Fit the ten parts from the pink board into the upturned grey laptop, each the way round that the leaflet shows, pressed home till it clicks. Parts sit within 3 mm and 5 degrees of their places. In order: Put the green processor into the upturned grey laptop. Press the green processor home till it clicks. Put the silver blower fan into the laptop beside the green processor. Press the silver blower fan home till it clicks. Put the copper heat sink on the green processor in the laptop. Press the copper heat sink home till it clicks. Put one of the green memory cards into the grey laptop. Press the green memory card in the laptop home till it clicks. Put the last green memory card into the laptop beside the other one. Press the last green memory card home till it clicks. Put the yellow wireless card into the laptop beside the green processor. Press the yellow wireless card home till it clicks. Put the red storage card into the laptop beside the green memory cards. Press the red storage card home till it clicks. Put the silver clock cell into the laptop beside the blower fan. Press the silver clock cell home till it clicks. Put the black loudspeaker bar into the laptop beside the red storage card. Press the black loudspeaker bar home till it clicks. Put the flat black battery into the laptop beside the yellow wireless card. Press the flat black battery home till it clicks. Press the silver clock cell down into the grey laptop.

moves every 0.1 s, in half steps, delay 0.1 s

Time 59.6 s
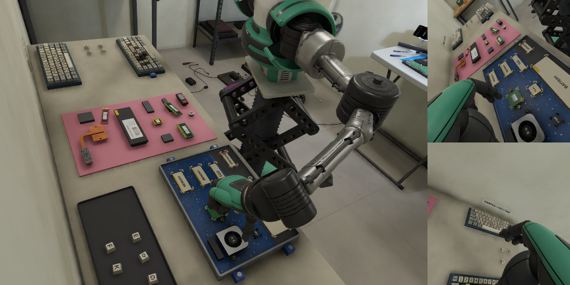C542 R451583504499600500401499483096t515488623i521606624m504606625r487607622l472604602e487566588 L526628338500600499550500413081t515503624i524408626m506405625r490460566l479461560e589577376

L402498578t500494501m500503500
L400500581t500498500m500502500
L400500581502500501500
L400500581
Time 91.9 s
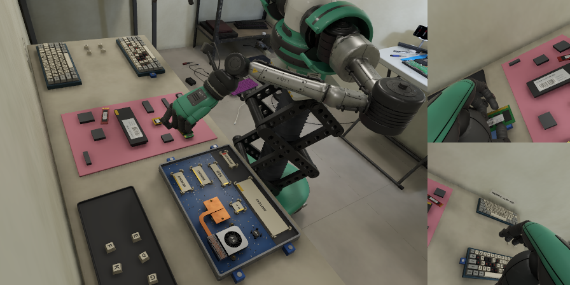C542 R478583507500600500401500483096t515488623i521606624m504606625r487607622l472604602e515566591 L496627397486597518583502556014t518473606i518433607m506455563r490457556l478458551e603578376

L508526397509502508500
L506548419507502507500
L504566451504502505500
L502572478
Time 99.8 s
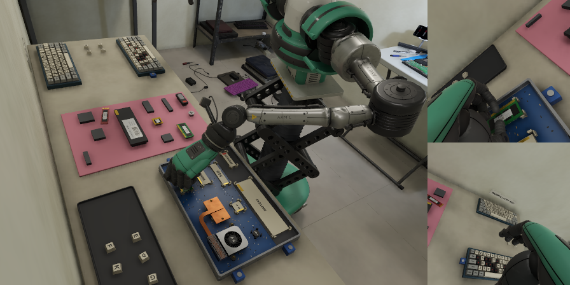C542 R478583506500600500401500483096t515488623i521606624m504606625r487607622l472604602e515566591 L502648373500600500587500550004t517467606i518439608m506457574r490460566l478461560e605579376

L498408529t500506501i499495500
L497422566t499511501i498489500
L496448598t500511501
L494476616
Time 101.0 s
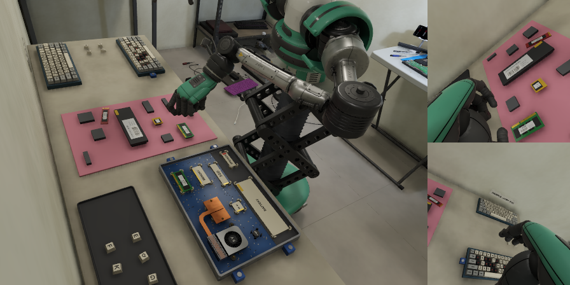C542 R478583507500600500401500483096t515488623i521606624m504606625r487607622l472604602e515566591 L499636423500600500587500550021t517478607i517428608m506457574r490460566l478461560e584585378

L501536503
L500516500
hold
L500500500
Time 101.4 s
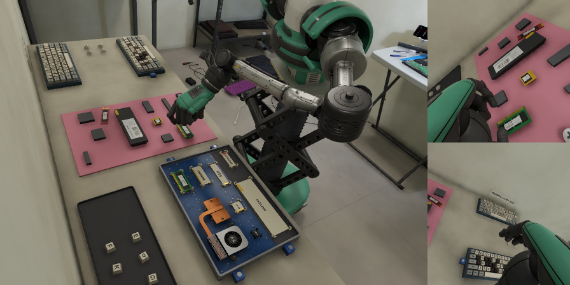C542 R478583507500600500401500483096t515488623i521606624m504606625r487607622l472604602e515566591 L499644425500600500587500550021t517478607i517428608m506457574r490460566l478461560e582587378

hold
L502508501
L503524502
L505536503
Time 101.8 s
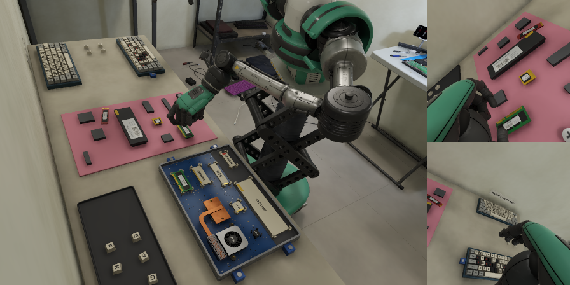C542 R478583507500600500401500483096t515488623i521606624m504606625r487607622l472604602e515566591 L499645425500600500587500550021t517478607i517428608m506457574r490460566l478461560e582588378

L505538503500502500500
L503534502
L502526501
L500516500
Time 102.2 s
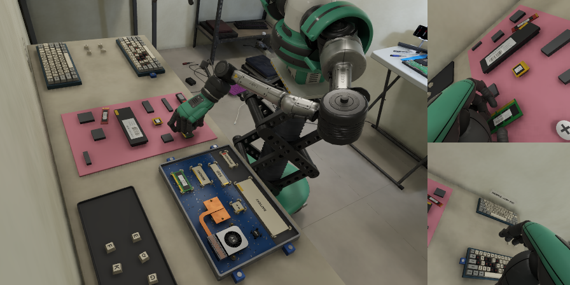C542 R478583507500600500401500483096t515488623i521606624m504606625r487607622l472604602e515566591 L500653425500600500587500549021t517478607i517428608m506457574r490460566l478461560e582590379

L500506500
hold
L502500501
Lt500495500i500505500
hold
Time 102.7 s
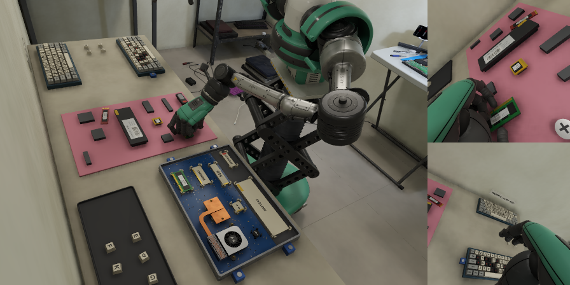C542 R478583507500600500401500483096t515488623i521606624m504606625r487607622l472604602e515566591 L500654425500600500587500549021t517478607i517428608m506457574r490460566l478461560e582590379

Li501505500
hold
Lt500502499i500502499
Lt500500499i500504498m500500498r500500498l500500499
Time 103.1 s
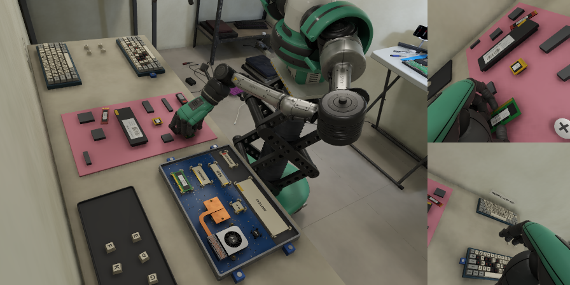C542 R478583507500600500401500483096t515488623i521606624m504606625r487607622l472604602e515566591 L500654425500600500587500549015t517474607i517433608m506457574r490460566l478461560e582591379

Lt501496498i501505497m500500497r500500497l501500497
Lt500498499i500502499m500500497r500500497
L500496500t500496499i500503500m500500497r500500497l501499497
L500490500m500500497r500500497
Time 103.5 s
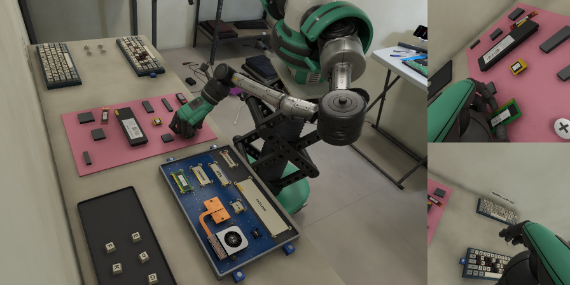C542 R478583507500600500401500483096t515488623i521606624m504606625r487607622l472604602e515566591 L500654425500600500587500549014t517474606i518434607m506457572r490460563l479461557e582590379

L500480500m500500497r500499498l500499498
L500468500t500496499i501506498r500499498
L500464500i501507498m500499498l500499498
L500466500t500495498m500499498r499499498
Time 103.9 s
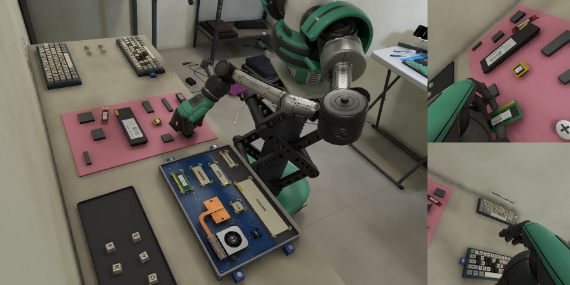C542 R478583507500600500401500483096t515488623i521606624m504606625r487607622l472604602e515566591 L500650425500600500587500549013t517473606i517434608m506457568r490459561l479460555e582589378

L500476500t501494497i501508497m500500497r499499498l500499498
hold
Lm500499498r500499498l500499498
hold
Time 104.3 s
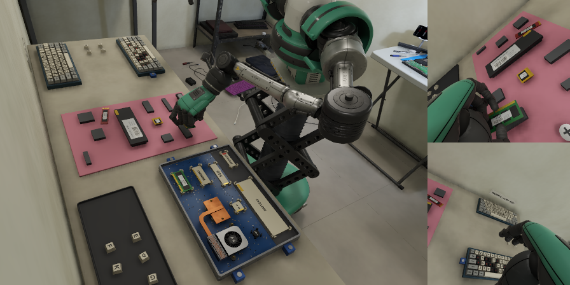C542 R478583507500600500401500483096t515488623i521606624m504606625r487607622l472604602e515566591 L500645425500600500587500549014t517474607i517434608m506456565r490458558l478459552e583588378

hold
L501480498
L501458494
L507436474502498501500
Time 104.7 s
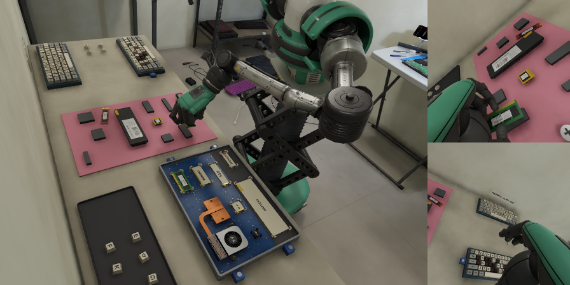C542 R478583507500600500401500483096t515488623i521606624m504606625r487607622l472604602e515566591 L500643425500600500587500549014t517474607i517434608m506455564r490458557l478458551e583588378

L513430449503498499500m500500499r500499499
L522446415504498500500
L530474391509498501500
L535492376509496501500
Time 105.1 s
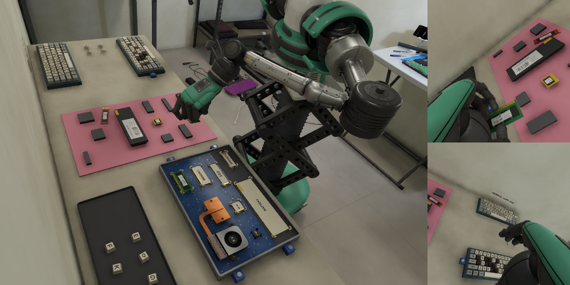C542 R478583507500600500401500483096t515488623i521606624m504606625r487607622l472604602e515566591 L503631413499600503586499551014t517474607i517434608m506455563r490457556l478458551e593582376

L535500376508496503500
L533510382508496503500e579478513
L529524393508496503500
L521544421
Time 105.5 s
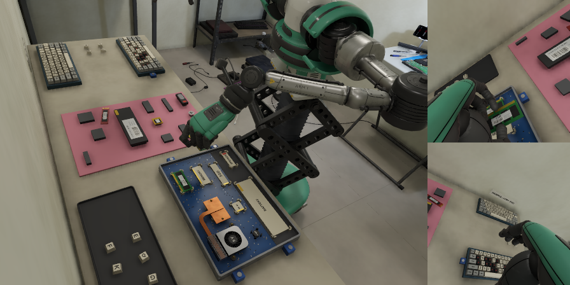C542 R478583507500600500401500483096t515488623i521606624m504606625r487607622l472604602e515566591 L510632388498600510585497553014t517474607i517434608m506455563r490457556l478458551e613575378

L513566452503498499500
L506564478
L503550495
L502526501
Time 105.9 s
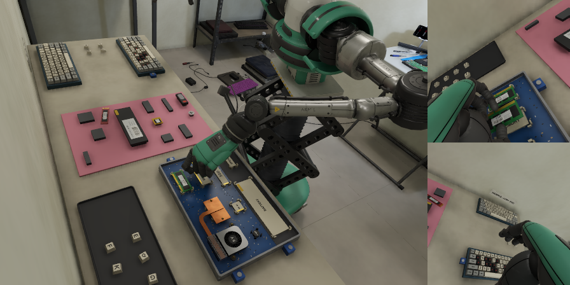C542 R478583506500600500401500483096t515488623i521606624m504606625r487607622l472604602e515566591 L512645379498599512584496554014t517474607i517434608m506455563r490457556l478458551e616574378

hold
L500500500
hold
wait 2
L503510502502502501500
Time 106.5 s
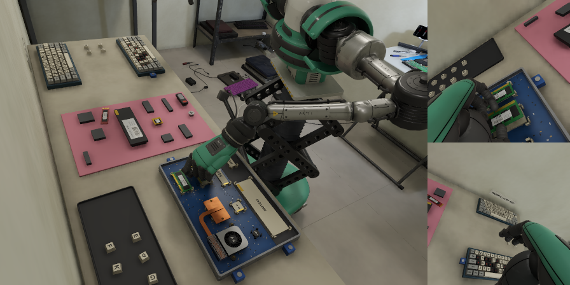C542 R478583507500600500401500483096t515488623i521606624m504606625r487607622l472604602e515566591 L512646379497599511584496554014t517474607i517434608m506455563r490457556l478458551e616574378

L507520504503504502500
L505524503502504501500
L502518501
hold
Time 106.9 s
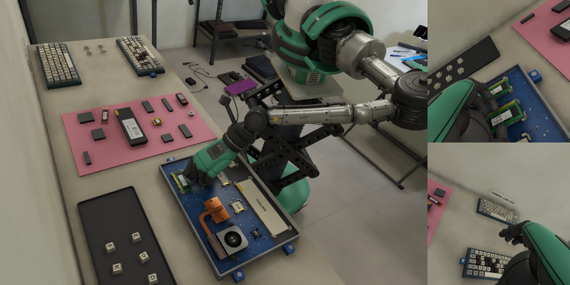C542 R478583507500600500401500483096t515488623i521606624m504606625r487607622l472604602e515566591 L513651379497599513585496552014t517474607i517434608m506455563r490457556l478458551e616574378

L500502500
hold
hold
hold
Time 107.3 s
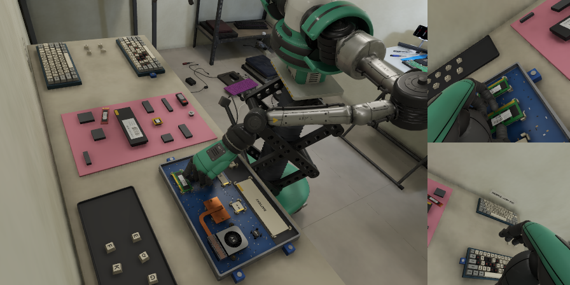C542 R478583507500600500401500483096t515488623i521606624m504606625r487607622l472604602e515566591 L513651379497599513585496552014t517474607i517434608m506455563r490457556l478458551e616574378

Lt500495498i501506498
Lt500498499i500502499
Lt500501500i500499500
Lt500502500
Lt500503500i500498500
Li500497500
Lt500501500m500501504r500501502l500501501
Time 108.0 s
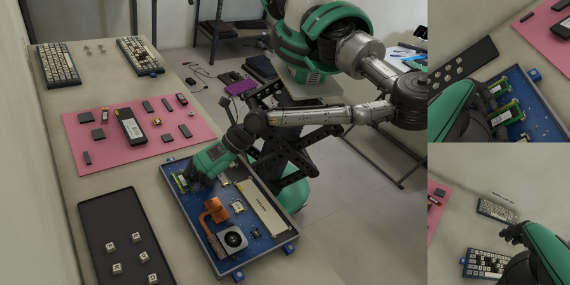C542 R478583507500600500401500483096t515488623i521606624m504606625r487607622l472604602e515566591 L513651379497599513585496552017t517476607i517432608m506455563r490457556l478458551e616574378

Lm500500506r500500504l501502505
Lt500499500m500500506r500501505l500501503
L500496500m500500506r500501503l501502505
L500492500m500501505r500503504l500501504
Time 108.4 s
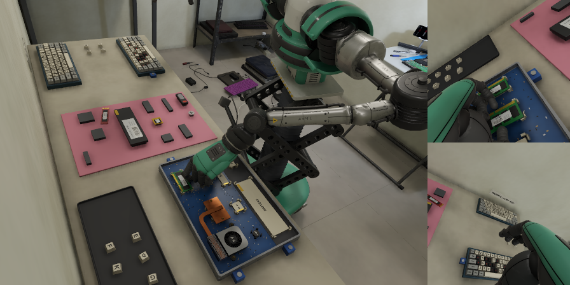C542 R478583507500600500401500483096t515488623i521606624m504606625r487607622l472604602e515566591 L513651379497599513585496552019t517476607i517430608m506456569r490458560l478460554e616574378

L500492500
L502492501497500501500t500497500i500504500m500500502r500501504l500500503
L504496505485502498500t500495500i500506500
L505498508475504494500l501500501
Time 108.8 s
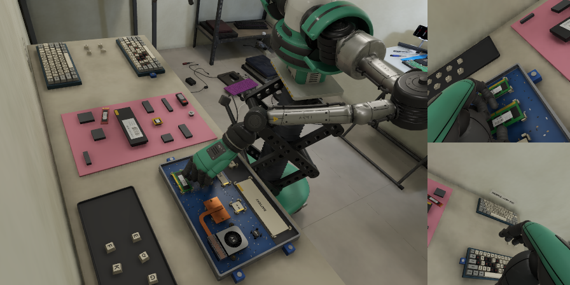C542 R478583507500600500401500483096t515488623i521606624m504606625r487607622l472604602e515566591 L513650380497599512585496552016t517475607i517431608m506456574r490461564l478461559e616574378

L503498507482504496500i501506499
L501498503491502499500
L502500501t500498500
Lt500497500i500503500
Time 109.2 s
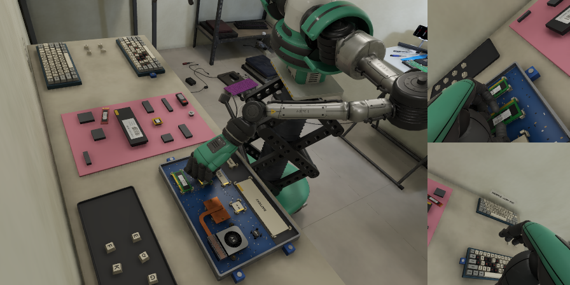C542 R478583507500600500401500483096t515488623i521606624m504606625r487607622l472604602e515566591 L514649380499600500587501550008t517471607i518439608m506456574r490460566l479461560e615574378

hold
Lt500496499
Lt500496500
Lt500499499i500503499l500500499
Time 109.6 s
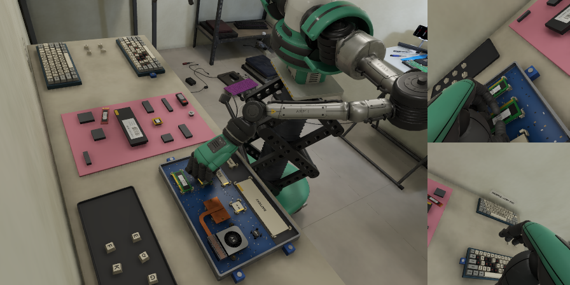C542 R478583507500600500401500483096t515488623i521606624m504606625r487607622l472604602e515566591 L514649380499600500587501550004t517467607i518441608m506456574r490460566l479461560e615574378

Lt500501500i500501500l500501500
Lt500501499i500501499l500501500
L500502500t501497499i501503499m500500499r500499499l500500499
L500506500t501500500i500500501m499500500r500499500l500499500
L500508500t500498499i500501499m500500499r500500499l500499499
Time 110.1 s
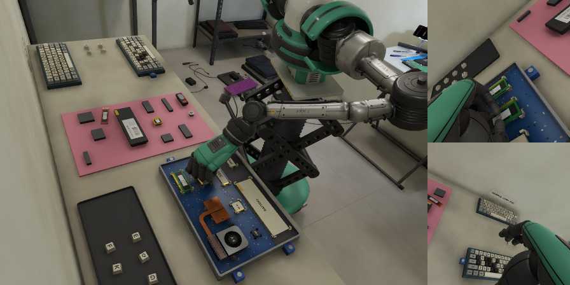C542 R478583507500600500401500483096t515488623i521606624m504606625r487607622l472604602e515566591 L514650380499600500587501550001t518465606i519443607m506456574r490460566l479461559e615574378

L500508500t499500501i499498501m500500501r500500501l500500501
hold
Lt500500501i499497502
Li499497502
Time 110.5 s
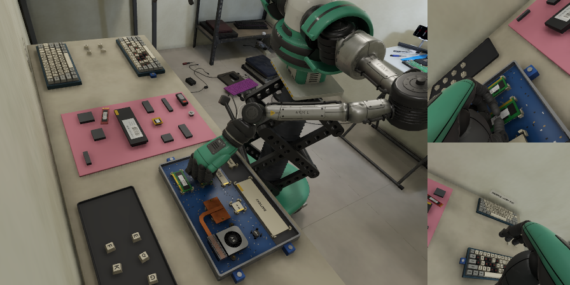C542 R478583507499600500401499483096t515488623i521606624m504606625r487607622l472604602e515566591 L514651380499600500587501550000t517464606i519444607m506456574r490460566l478461560e615575378

Li499496502
L501504498t500501501
L501510498
L501516498
L501522498i499496503
L501528498t500501502
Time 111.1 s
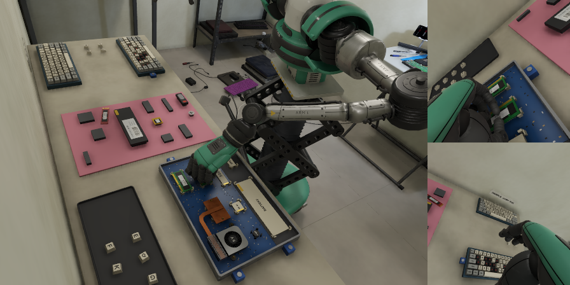C542 R479583507499600500401499483096t515488623i521606624m504606625r487607622l472604602e515566591 L514651380498600499587502550000t517464605i519443606m506456574r490460566l478461560e615575378

Lt500501502i499496503
Lt500500501i499498502r500500499l501500499
L501512498
L501498498t500502502i499497503
